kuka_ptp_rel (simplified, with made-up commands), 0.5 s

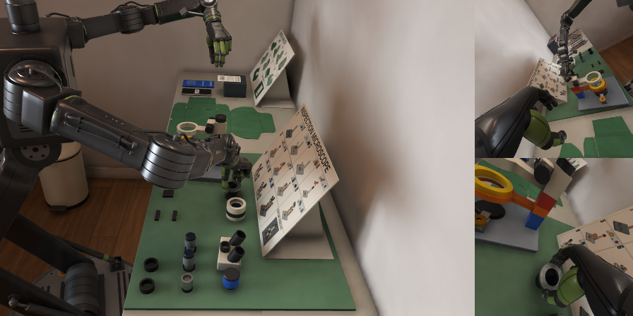R joints 76 41 -103 93 64 -33 20, 521 -116 60, 0 0 -100, 72 69 0, 49, tips 15 14 124, 24 77 125, 6 79 125, -10 40 61, -21 39 55. L joints 88 44 -72 49 125 -92 -76, 569 291 313, 1 -18 -98, -9 98 -18, 51, tips 15 -14 124, 24 -80 125, 6 -80 125, -10 -41 66, -21 -39 59. Torso joints 437. Base. Camera 205 -1029 778, 28 79 -54, 95 -30 6

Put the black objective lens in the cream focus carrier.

R: PTP_REL {A1 3.43, A2 1.95, A3 1.58, A4 4.94, A5 1.36, A6 -4.37, A7 1.27}
R: GRIP(34.4)
R: SET_ring({ring_x 0.1, ring_y 0.8, ring_z -2.6})
R: SET_little({little_x -0.3, little_y 1.1, little_z -2.0})
L: PTP_REL {A1 -0.01, A2 0.08, A3 0.01, A4 0.13, A5 0.02, A6 0.03, A7 0.04}
L: GRIP(50.8)
